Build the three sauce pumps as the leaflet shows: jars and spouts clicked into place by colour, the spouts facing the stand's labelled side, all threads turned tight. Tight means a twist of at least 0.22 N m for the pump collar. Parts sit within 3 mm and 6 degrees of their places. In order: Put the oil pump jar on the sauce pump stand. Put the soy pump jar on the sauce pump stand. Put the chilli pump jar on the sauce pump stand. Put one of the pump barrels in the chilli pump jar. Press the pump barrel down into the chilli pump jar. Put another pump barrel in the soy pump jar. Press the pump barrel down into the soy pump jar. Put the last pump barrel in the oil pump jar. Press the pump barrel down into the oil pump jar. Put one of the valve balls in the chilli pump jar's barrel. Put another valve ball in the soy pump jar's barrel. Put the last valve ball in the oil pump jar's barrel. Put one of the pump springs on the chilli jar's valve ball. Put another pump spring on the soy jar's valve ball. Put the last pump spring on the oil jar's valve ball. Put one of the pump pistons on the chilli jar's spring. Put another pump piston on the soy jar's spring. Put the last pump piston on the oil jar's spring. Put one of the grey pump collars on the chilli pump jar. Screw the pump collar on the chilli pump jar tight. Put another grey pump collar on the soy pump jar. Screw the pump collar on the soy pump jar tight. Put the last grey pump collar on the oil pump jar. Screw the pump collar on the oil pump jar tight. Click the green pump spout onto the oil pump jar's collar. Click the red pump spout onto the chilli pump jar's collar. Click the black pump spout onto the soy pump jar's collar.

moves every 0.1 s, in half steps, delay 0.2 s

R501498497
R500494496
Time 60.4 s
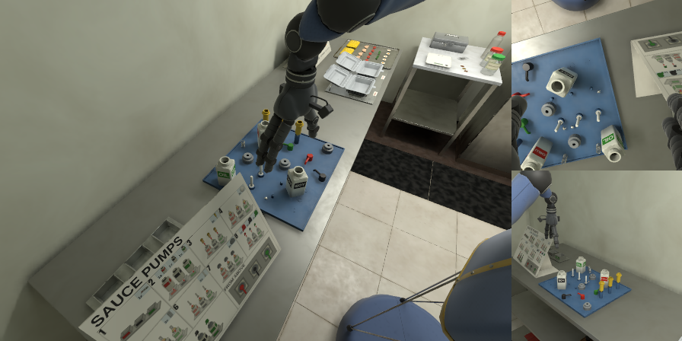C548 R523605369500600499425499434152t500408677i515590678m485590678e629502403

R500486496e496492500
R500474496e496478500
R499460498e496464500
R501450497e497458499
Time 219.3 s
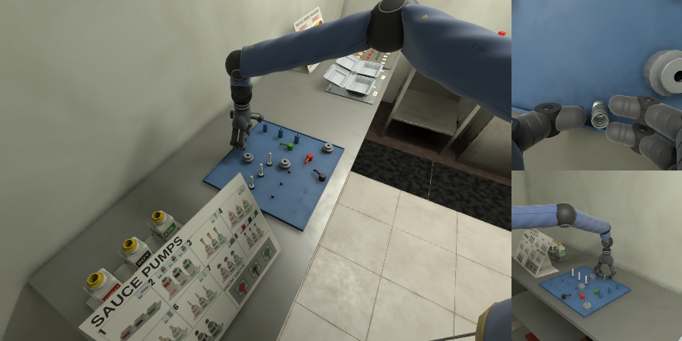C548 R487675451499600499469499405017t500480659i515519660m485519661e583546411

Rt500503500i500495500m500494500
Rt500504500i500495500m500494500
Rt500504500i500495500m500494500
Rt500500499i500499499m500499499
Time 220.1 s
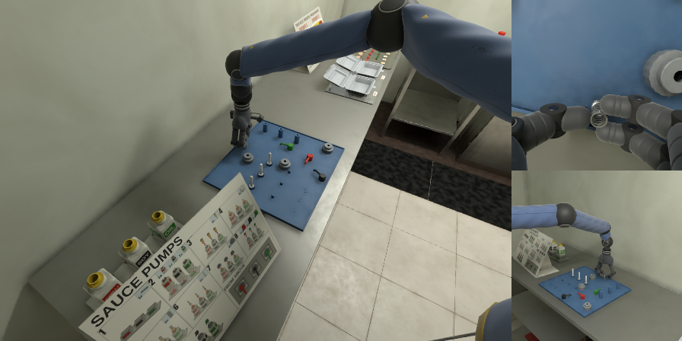C548 R487675451499600499469499405006t500483658i515513660m485510660e583546411

hold
hold
R501480498
R499460494
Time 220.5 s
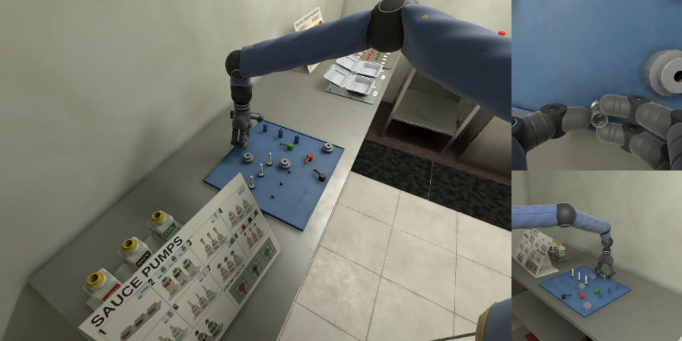C548 R487675451499600499469499405005t500483658i515512660m485510660e583546411

R489444475501500498500
R477440449500500497500
R459440419498500496500
R450448398497500493500e449476471
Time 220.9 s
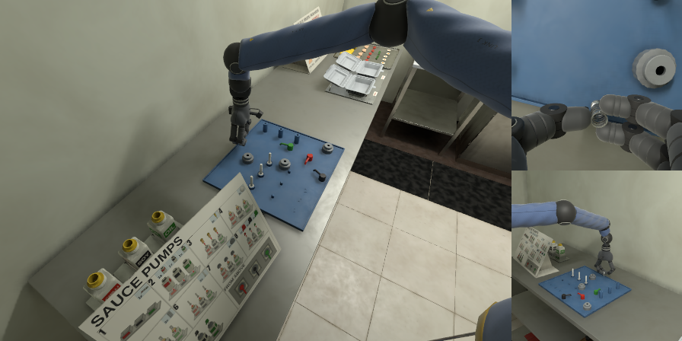C548 R485665446499600500469499405005t500483658i515512660m485510660e583541411

R442454385497500493500e435476464
R441460382499500492500
R442464381499500492500
R441466380497500493500e424486451
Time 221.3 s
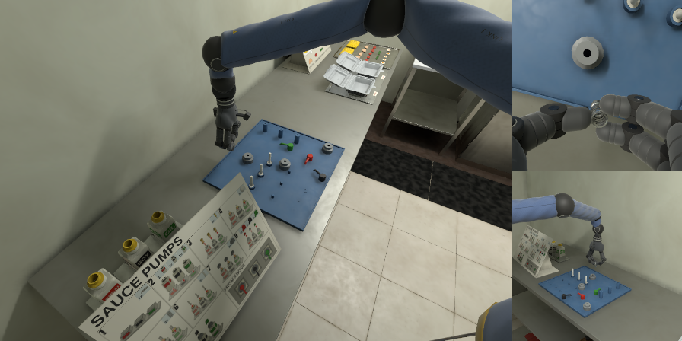C548 R473656425503600498469499405005t500483658i515512660m485510660e573535405

R441466382496500492500e416470438
R441466382496500492500e411474432
R441468380497500490500e408480425
R441468382497500490500e413474419
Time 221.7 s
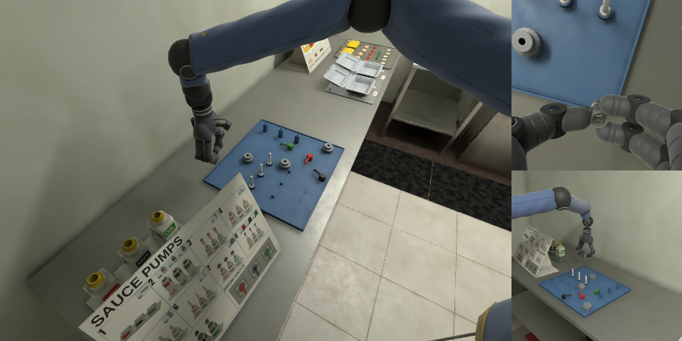C548 R461650400509600496469499405005t500483658i515512660m485510660e558529394

R441466382499500492500e411482415
R442468381497500493500e416482411
R442468381497500493500e418482405
R443468384497500493500e420490402
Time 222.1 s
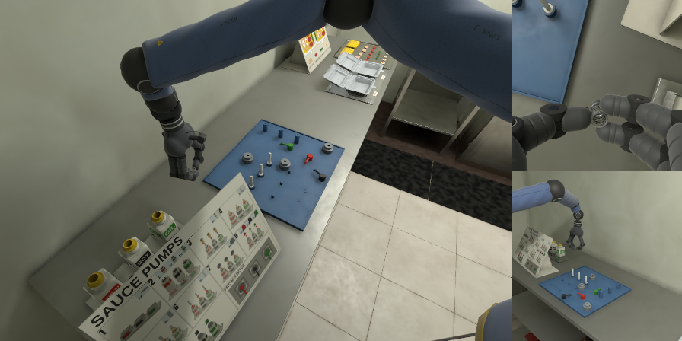C548 R448644376514599495469500405005t500483658i515512660m485510660e541523377

R444472385497500493500e425492398
R447478394e431492400
R455484412500500497500e445500415
R468492431e458514438
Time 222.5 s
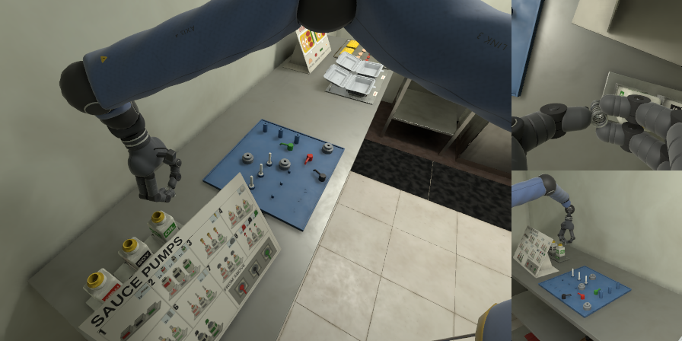C548 R436638353519598494469500405005t500483658i515512660m485510660e527519357

R481504457498500499500e472524463
R492512480e482524480
Re488520489
R501502496
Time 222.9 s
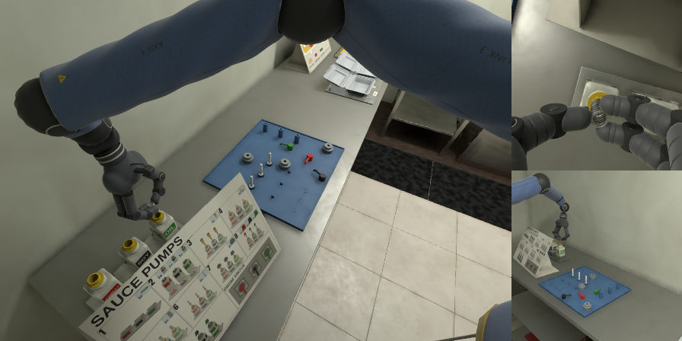C548 R431639343520598493469499405005t500483658i515512660m485510660e521520349

hold
hold
hold
hold
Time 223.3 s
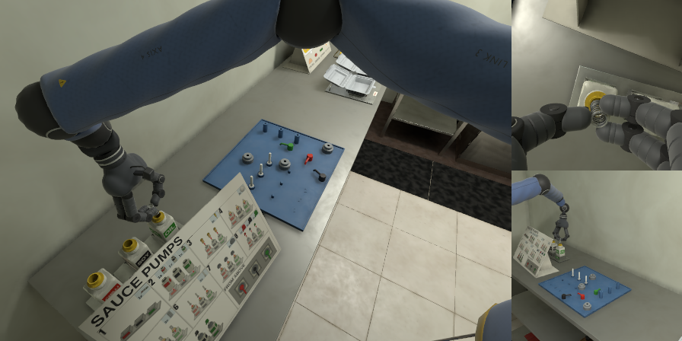C548 R431639343520598493469499405005t500483658i515512660m485510660e521521349

R504498498
hold
R504498498
hold
hold
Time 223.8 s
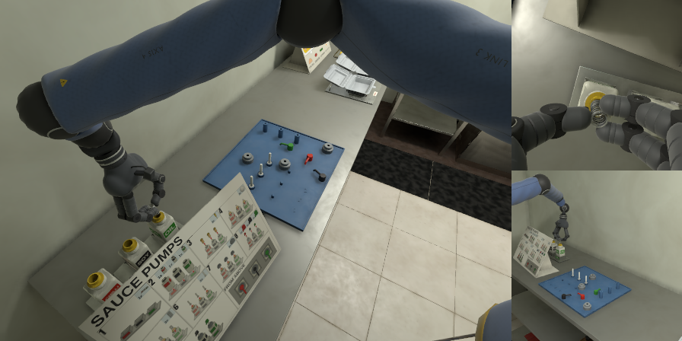C548 R432640343520598493469499405005t500483658i515512660m485510660e522521350

hold
R500502497
R500506497
R501508496
R502506497499500502500
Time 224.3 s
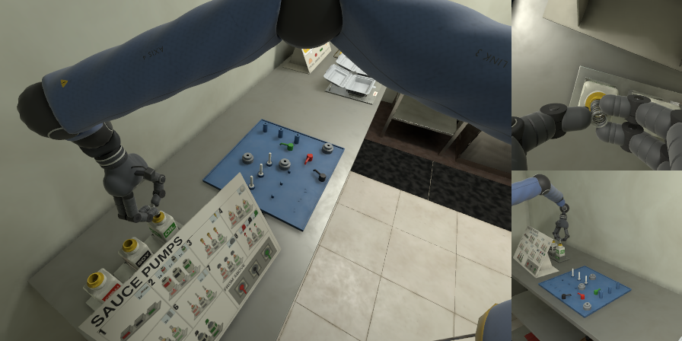C548 R431640343520598493469499405005t500483658i515512660m485510660e521522350

R502504497
R501502498
R498500496
R497498498
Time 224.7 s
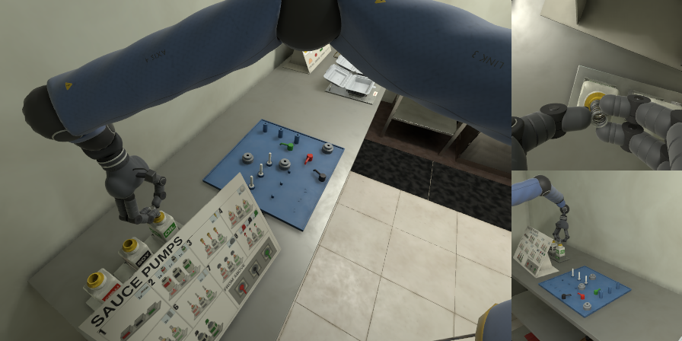C548 R431642343519598492469498405005t500483658i515512660m485510660e522522351

R498500499501500506500
R504502498504500512500
R510502500503500520500
R511502498502500526500
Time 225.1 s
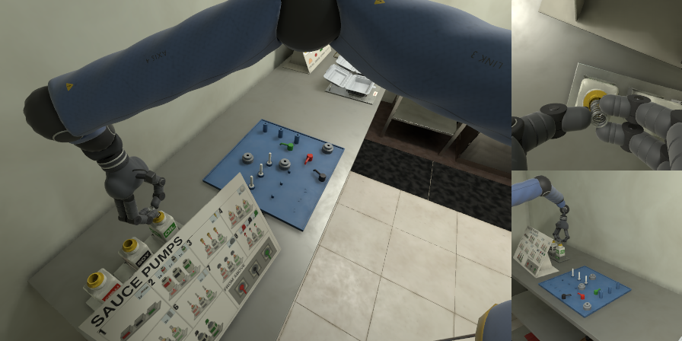C548 R431643343516599493469498405005t500483658i515512660m485510660e524522354

R510504497502500526500
R506506495502500521500
R502504494501500513500
hold
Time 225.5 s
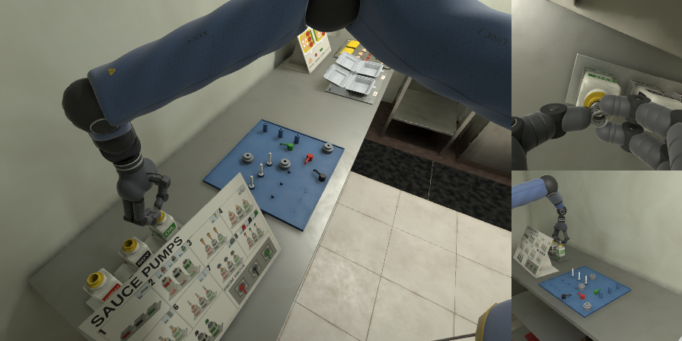C548 R432644343500600495470495405005t500483658i515512660m485510660e534521368

hold
hold
Rt500501500i500499499
Rm500499500
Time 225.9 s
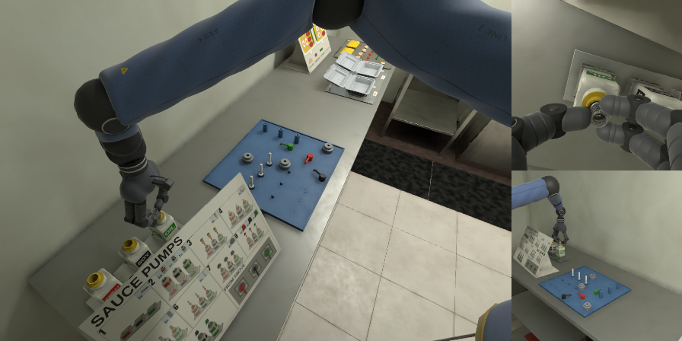C548 R432645343498600495470494405005t500483658i515512660m485510660e535521370

Rt500499500i500501500m500501500
Rt500498500i500503500m500502500
Rt500496500i500504500m500504500
Rt500495500i500505500m500505500
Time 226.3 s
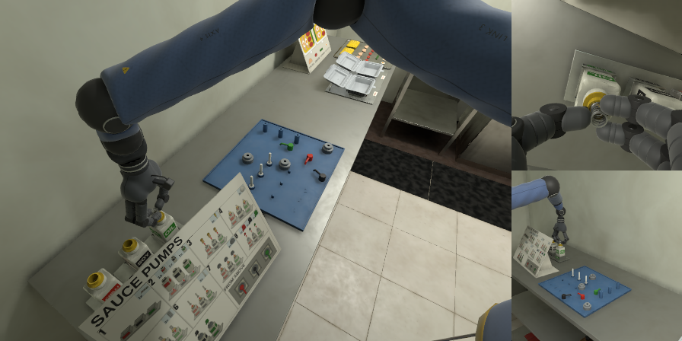C548 R432645343497600495470494405007t500482659i515513660m485511661e536521370

Rt500493500i500509500m500512500
Rt500496500
Rm500507500
hold
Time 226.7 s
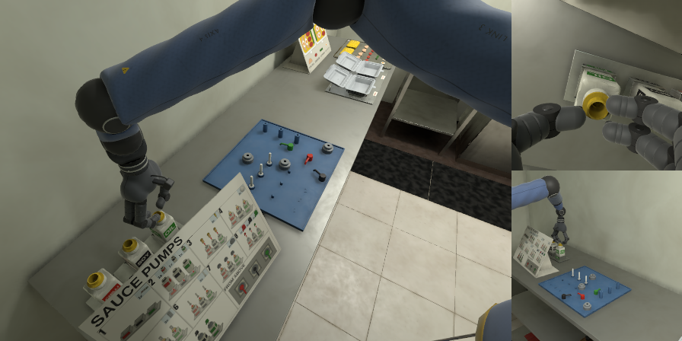C548 R432645343498600495470494405023t500476659i515521660m485521661e536521370

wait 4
R502494497
R502482497
R504470501e502484497
R523474516e518482513
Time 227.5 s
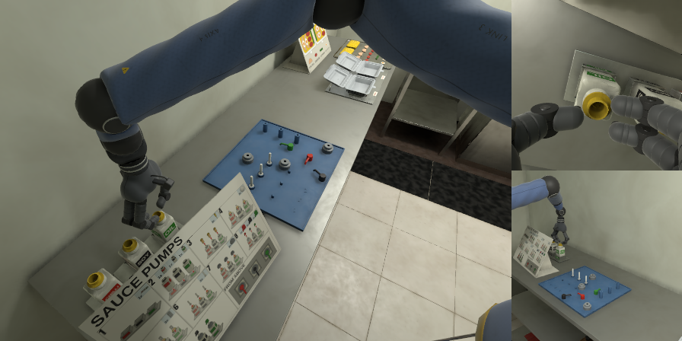C548 R432644343498600495470494405026t500475659i515523660m485524661e536520370

R546486535
R571502555503500500500m500500499
R586512568
R596520575e574500569
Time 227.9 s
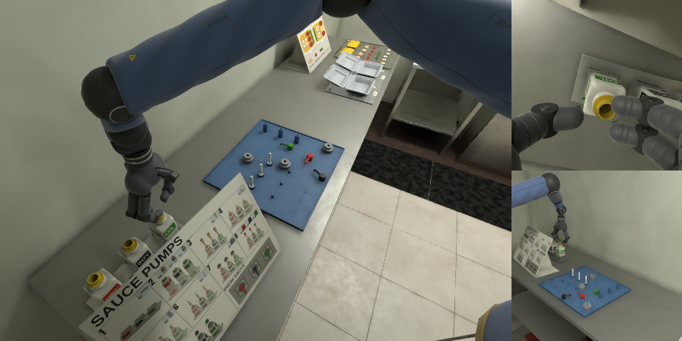C548 R438641348497600495470495405026t500475659i515523660m485524661e544516377

R599520578501500498500
R598520577
R599524575502500497500
R598526577504500498500e578510556
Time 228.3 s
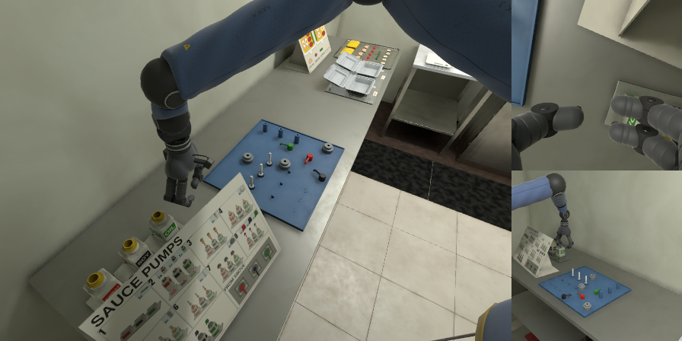C548 R458645364497600497470496405026t500475659i515523660m485524660e561516392

R598526577e582512553
R594524574e589540561
R591524572
R578526560501500498500
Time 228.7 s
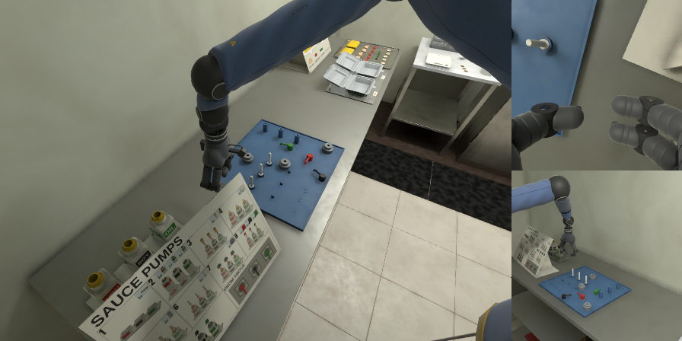C548 R478651381498600498470498405026t500475659i515523660m485524660e580520405

R561522546
R539518528
R523514516
R511506505
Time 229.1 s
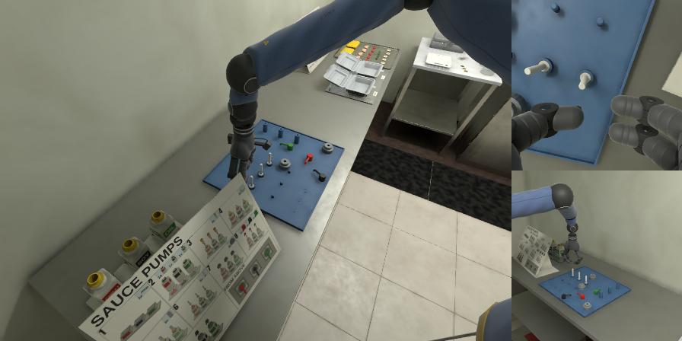C548 R493657393498600499470498405026t500475659i515523660m485524660e593524412

R504500501
hold
hold
hold
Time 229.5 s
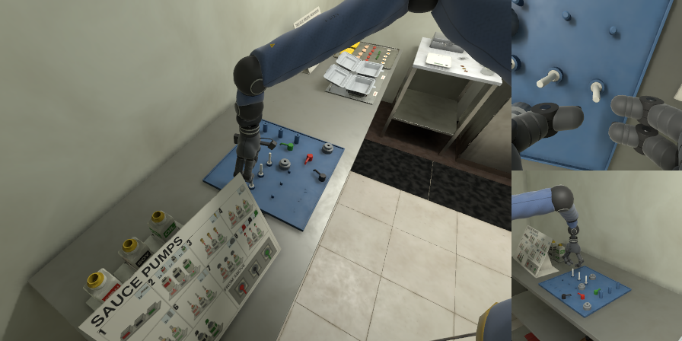C548 R496658394498600499470498405026t500475659i515523660m485524660e594525412

hold
R500496497
R498496496
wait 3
R502510497t500501500i500499500
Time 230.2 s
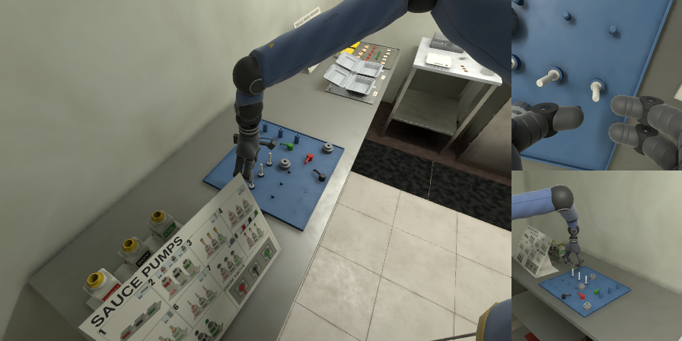C548 R495658394498600499470498405026t500475659i515523660m485524660e593525412

R502524497t500504498i500496498m500497499
R502538497501500498500t500501500i500499500m500499500
R500540497t500504498i500497499m500496499
R500532497t500500501i500499501m500498501
R502520497t500501500i500498500m500498500
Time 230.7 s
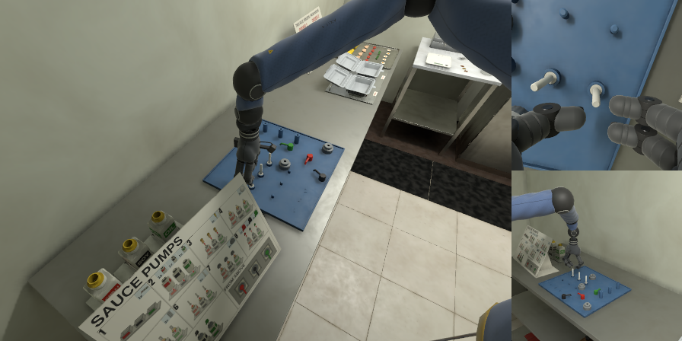C548 R495664394499600499470499405022t500477658i515521659m485522659e591529412

R502508497t500498501i500501501m500501501
Rt500499500i500501500m500500501
hold
hold
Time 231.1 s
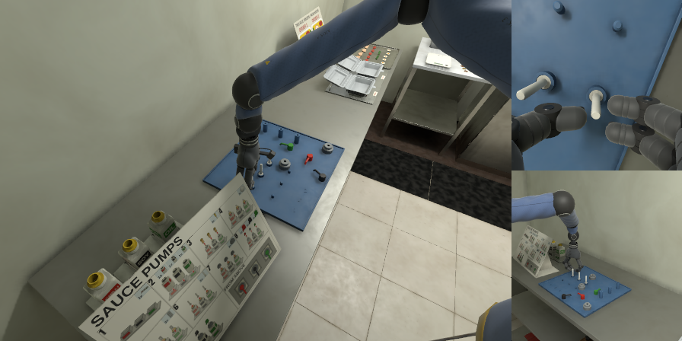C548 R495669394499600499470499405020t500478658i515520660m485521660e591531412

Rt500505500i500495500m500494499
hold
Ri500495500m500495499
Rt500503500i500495500m500495500
Ri500495500m500496500
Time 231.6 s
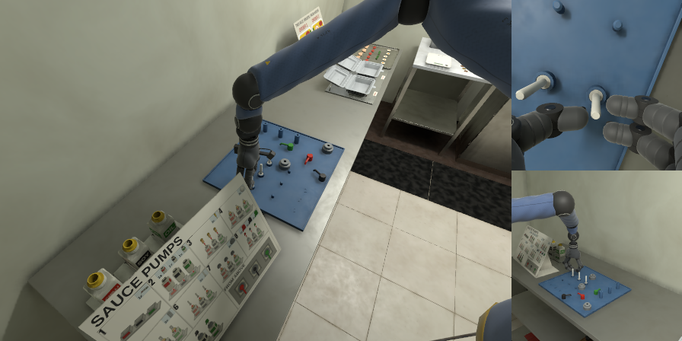C548 R495669394499600499470499405012t500482658i515517660m485516660e591531412

Rt500503500i500495500m500496500
Rt500504500i500495500m500495500
Rt500504500i500495500
Rt500499500i500500499m500501500
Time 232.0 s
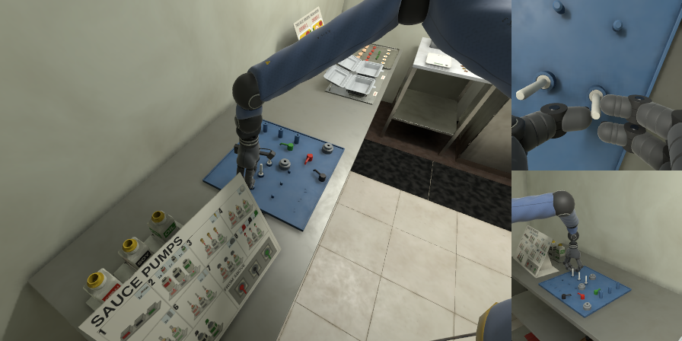C548 R495669394499600499470499405004t500485658i515511660m485511660e591531412

Ri500500499m500502500
hold
Rt500501500i500499500m500499500
Rm500499500
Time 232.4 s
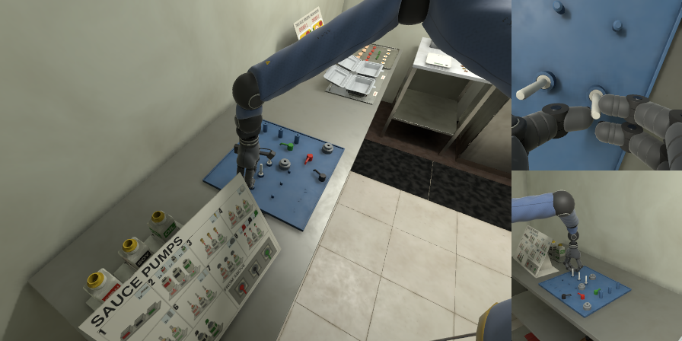C548 R495669394499600499470499405004t500484659i515511660m485510660e591531412

hold
hold
R501480498
R498460496
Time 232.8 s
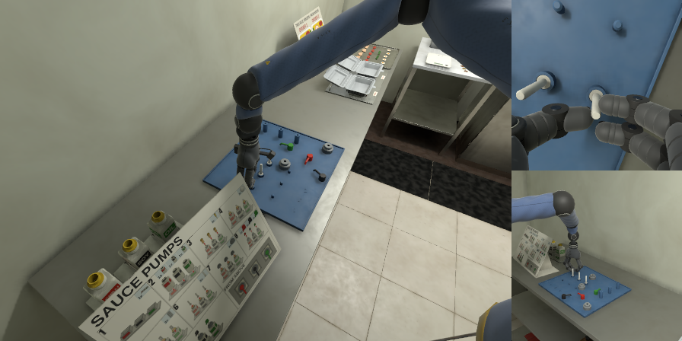C548 R495669394499600499470499405003t500485659i515511660m485510660e591531412

R489438485
R475428470501502498500
R452424446500504497500
R429426427498504496500
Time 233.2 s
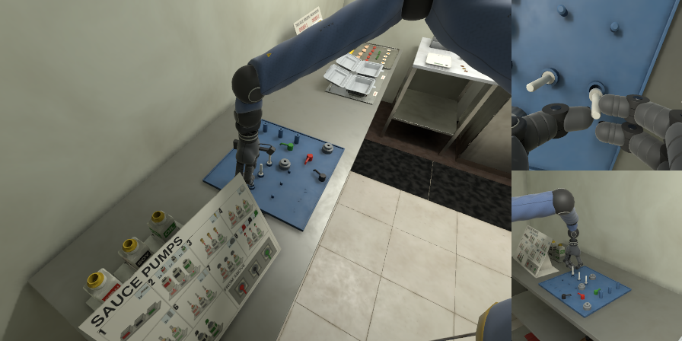C548 R494660393499600499470499405003t500485659i515511660m485510660e591526411

R418434412499504494500e408472450
R414440410499504494500e400474441
R414444410499504494500e400480437
R414446410498506496500e404484435
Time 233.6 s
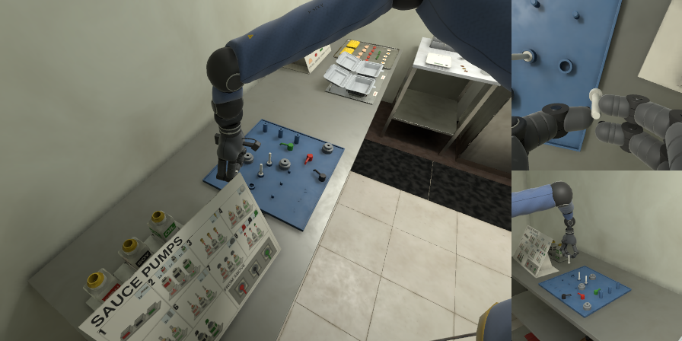C548 R479646378502600499467499406003t500485659i515511660m485510660e574520402

R414450407498506496500e403484426
R412456406497506493500
R409462404497506493500
R409468404497506493500
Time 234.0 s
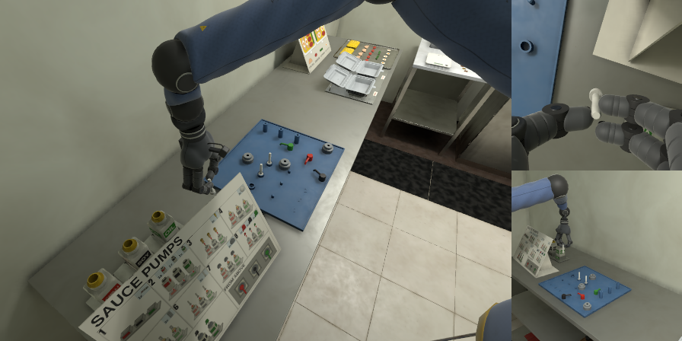C548 R461636359505600497463499407003t500485659i515511660m485510660e554515387

R409474404499506494500e402506399
R408480401498506496500e402506389
R408486401499506494500
R410492402499504494500
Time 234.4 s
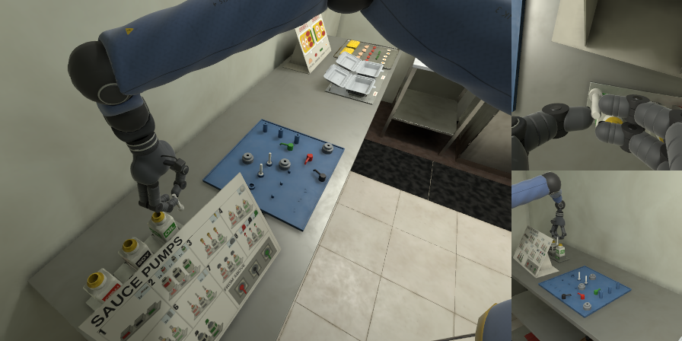C548 R444630342510599495460499409003t500485659i515511660m485510660e539516372

R414498407500504497500
R419500413500504497500
R428502422500504497500
R436506428e439536361
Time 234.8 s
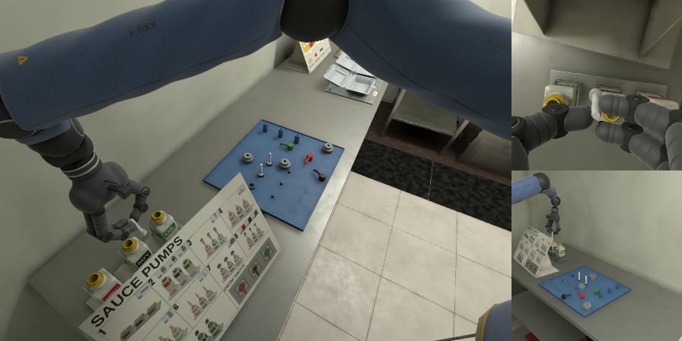C548 R423628320514599493456500410003t500485659i515511660m485510660e516521340

R442506437501504498500e451526355
R448508441e458526358
R452510446e466536371
R468516462e478538416
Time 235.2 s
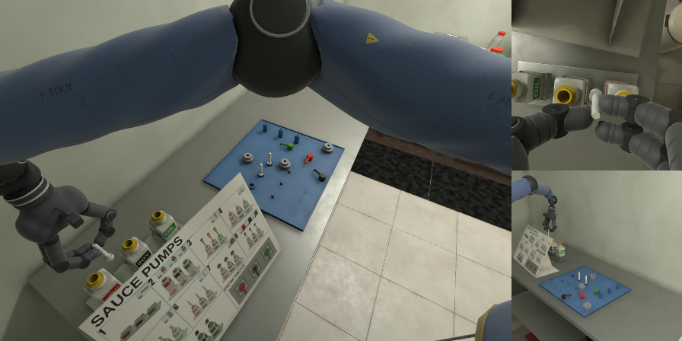C548 R409630306516598491454500411003t500485659i515511660m485510660e506526311

R486518482e489528460
R498514499e495518489
Re498510496
hold
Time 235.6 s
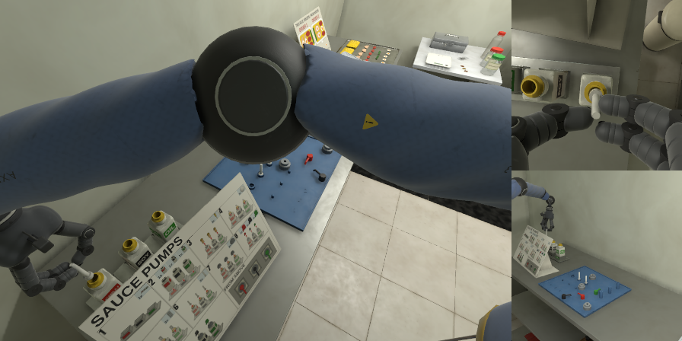C548 R403633300517598492454501411003t500485659i515511660m485510660e503530300

hold
R506502499497502500500
R507506500497502498500
R507508500497500498500e495518489
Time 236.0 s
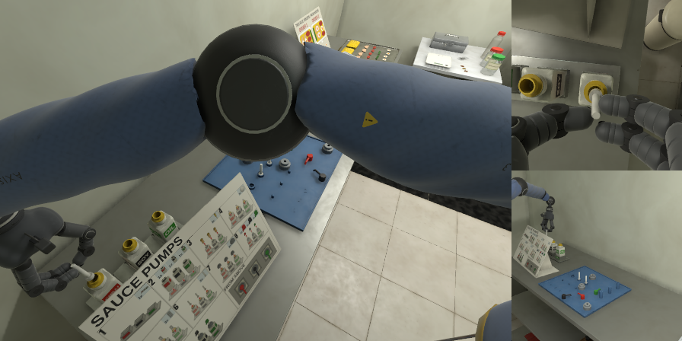C548 R403634300516598492454500411003t500485659i515511660m485510660e503530301

R505506496e498506489
R504504501
R506504499
R500502500
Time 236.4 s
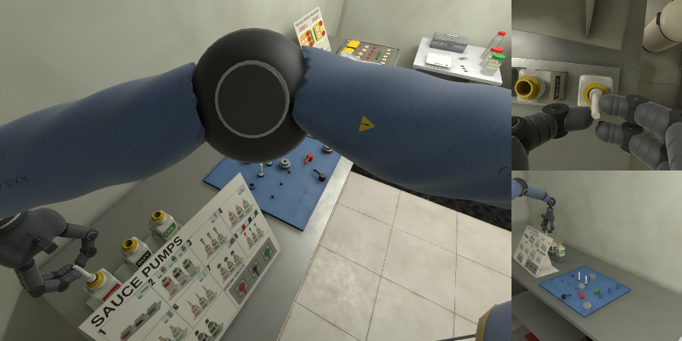C548 R403636300518598490454500411003t500485659i515511660m485510660e503530301

R499500502
R503502500502500504500
R508502499505500511500
R515500496506500516500e519480584
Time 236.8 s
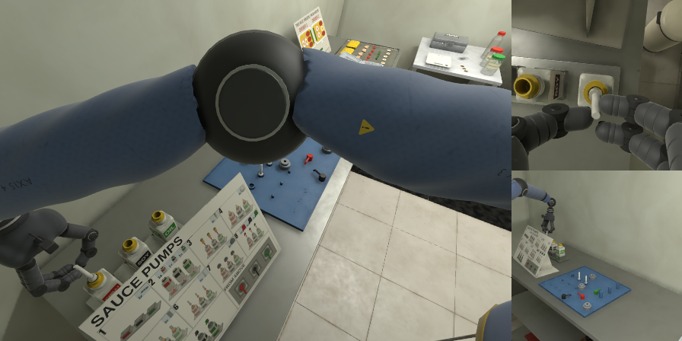C548 R403637300517598490454499411003t500485659i515511660m485510660e503530302

R518500496508500520500e524484601
R515504496508500520500e522492587
R509506494506500516500
R505510493503500510500
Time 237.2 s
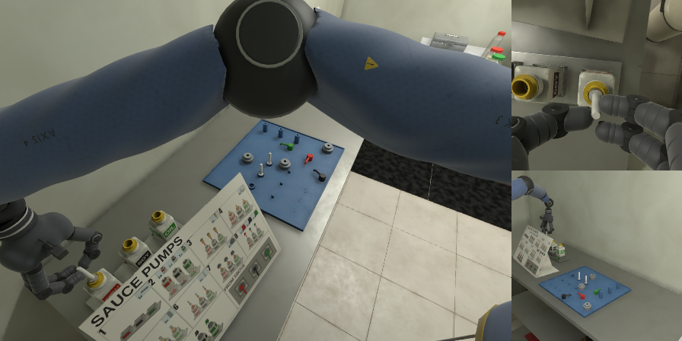C548 R405638300506600495454499411003t500485659i515511660m485510660e509525321

R502510494
hold
R501500498
hold
